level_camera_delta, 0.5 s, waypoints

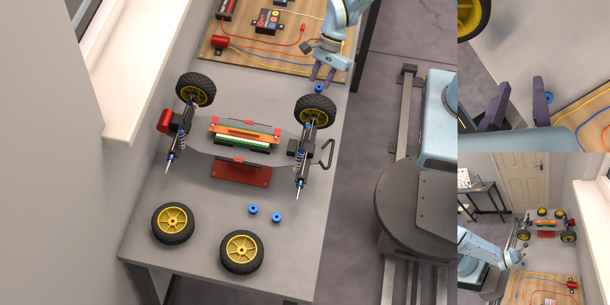R 221 1201 1048, -33 82 -48, -75 8 65, 34. Base. Camera 1301, -1 83 55, 100 2 0

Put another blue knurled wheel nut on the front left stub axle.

R506526532559453480500 B500500500
